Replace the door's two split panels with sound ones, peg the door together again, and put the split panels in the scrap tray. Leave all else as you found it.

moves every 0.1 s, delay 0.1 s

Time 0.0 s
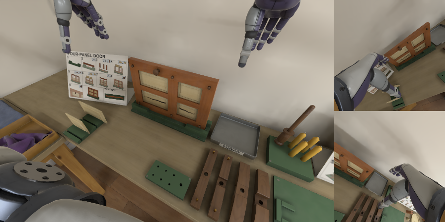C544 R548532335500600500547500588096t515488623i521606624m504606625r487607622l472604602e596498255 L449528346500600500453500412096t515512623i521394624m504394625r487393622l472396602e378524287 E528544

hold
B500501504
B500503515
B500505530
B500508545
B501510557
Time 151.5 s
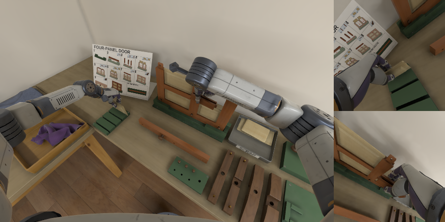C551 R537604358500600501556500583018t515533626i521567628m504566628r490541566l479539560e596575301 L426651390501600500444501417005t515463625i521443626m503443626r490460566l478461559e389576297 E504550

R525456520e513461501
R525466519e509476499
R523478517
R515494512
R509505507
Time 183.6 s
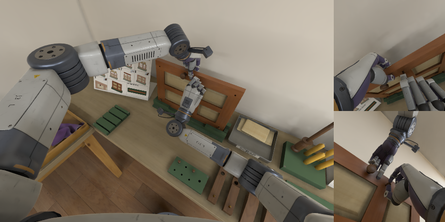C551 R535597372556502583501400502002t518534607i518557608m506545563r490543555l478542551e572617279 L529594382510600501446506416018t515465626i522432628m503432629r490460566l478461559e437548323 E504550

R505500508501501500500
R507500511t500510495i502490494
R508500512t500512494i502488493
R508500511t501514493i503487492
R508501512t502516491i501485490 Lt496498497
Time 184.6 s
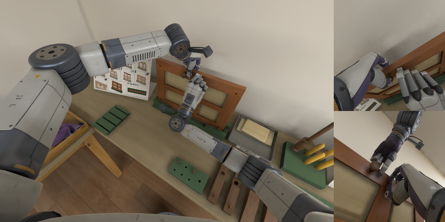C551 R538597377557501582501400501002t516535605i519558608m506545563r490543555l478542551e572615281 L529594383510599501446507416025t509469623i523429629m503429630r490460566l478461559e437548323 E504550

Lt503494501
hold
R505500504t502510496i502489495 Lt502496500
R502500500t499500500i500499500 Lt503494499
R500500497t500498501i500502500 Lt504491498
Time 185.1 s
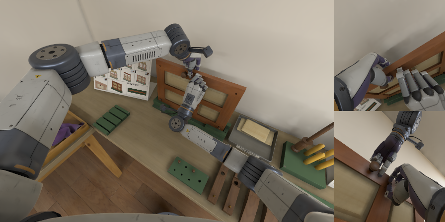C551 R538597377557501582501400501002t516535605i519558608m506545563r490543555l478542551e572616281 L529594383510599501446507416019t511464625i523430629m503430630r490460566l478461559e437548323 E504550

R497500494t499495501i499504500 Lt505487496
R494500490t500493500i499508500m500499503r500499502l500499501 Lt505484495
R490500485t501493500i499508500m500499506r500498506l501497503 Lt505481494
R486501478497500502500t501498501i499504500m500500506r500499504l500499504e499506492
R483502472491500505500t501501501m500500506r500498504l500499503
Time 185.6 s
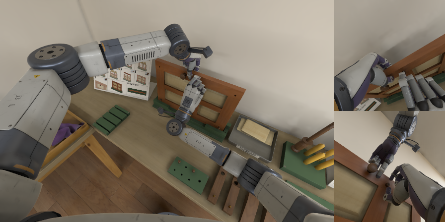C551 R535597372557502582501400501013t516527605i518566607m506544567r490541559l478540553e572617279 L529594382510600501446506416019t512467625i523434628m504434629r490460566l478461559e437548323 E504550

R483505468487500509500i500499500m500500505r500499505l501499505
R484509466485500511500m500500504
R486513466484500511500r500501503l501500504
R488515467484500511500r500500502l500500502
R489517468484500511500m500500501e489512478
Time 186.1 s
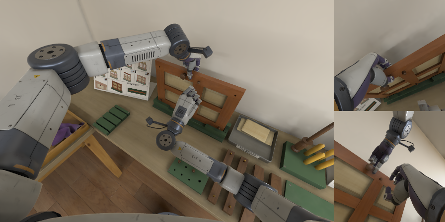C551 R527603355554530578517405525011t517529606i518566608m506544573r490541565l479539559e568624270 L529594382510599501446506416019t512467625i523434628m504434629r490460566l478461559e437548323 E504550

R490519468484500511500e489511479
R491521469483500511500
R492522471483500511500
R493524472484500511500
R494526473484500511500
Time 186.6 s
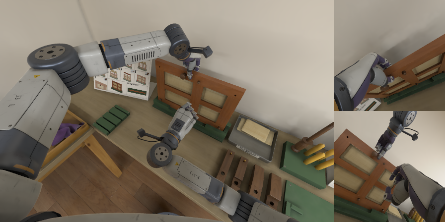C551 R521614339545561565534421551011t517529606i518566608m507544574r490540566l478539560e562629258 L529594382510599501446506416019t512467625i523434628m504434629r490460566l478461559e437548323 E504550

R495527474484500511500
R495528475483500511500e493506478
R496529476483500511500e494505479
R497530478484500511500e495504479
R497531478484500511500e496503478
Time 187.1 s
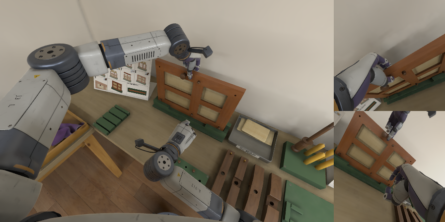C551 R518629325530585544547447570011t517529606i518566608m507544574r490540566l478539560e558633246 L529594382510599501446506416019t512467625i523434628m504434629r490460566l478461559e437548323 E504550

R497532479483500511500
R498533481483500511500
R498534482483500511500
R498535485484500511500
R499536488484500511500
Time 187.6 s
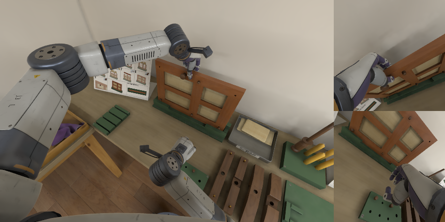C551 R516647314512598517554479581011t517529606i518566608m507544574r490540566l478539560e556634235 L529594382510599501446506416019t512467625i523434628m504434629r490460566l478461559e437548323 E504550

R500533492487500509500e502500491
R500526496491500506500
R501520499495500504500
R501513500
R500507500
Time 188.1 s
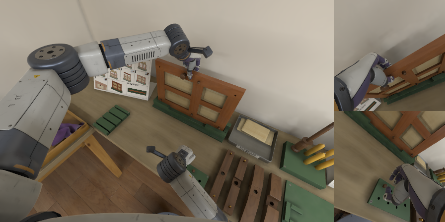C551 R516661310500600500556500583011t517529606i518566608m507544574r490540566l478539560e556634230 L529594382510599501446506416019t512467625i523434628m504434629r490460566l478461559e437548323 E504550

hold
hold
hold
R501504501499499500500
R501509501498499499500
R501511501
